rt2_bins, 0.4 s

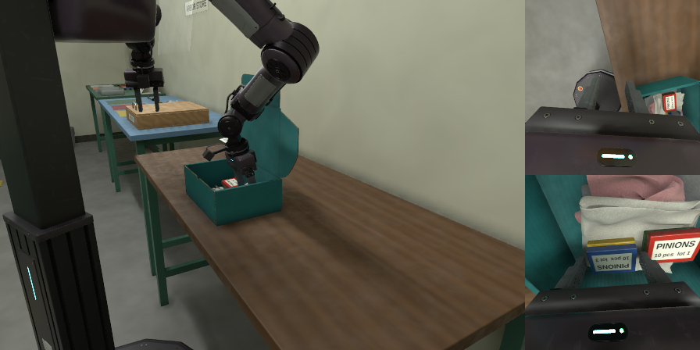R 388 -142 52, 20 -10 -97, 44 90 0, 83. L 317 201 276, 15 16 -97, 72 -69 0, 40. Base. Camera -394 -773 446, 76 56 -33, 59 -81 0

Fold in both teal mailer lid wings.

0 124 130 147 128 128 128 60 128 128 128 128 128 128 161 128 128 128
